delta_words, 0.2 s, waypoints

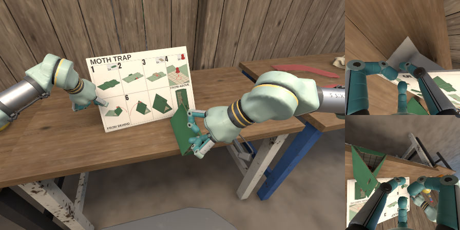R 58 364 321, -57 79 23, -81 -50 -29, 9, tips 0 0 147, 16 10 108, -16 10 108. L -312 403 554, 1 84 54, -16 -54 83, 9, tips 0 0 147, 16 -9 109, -16 -10 109. Base. Camera 513, 0 64 76, 100 0 0

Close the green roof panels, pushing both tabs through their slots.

R right 0 tipaway 0 open 1t500501499i500500500m500500500 L right 28 away 7 open 1i500500500m500500501 B500500500
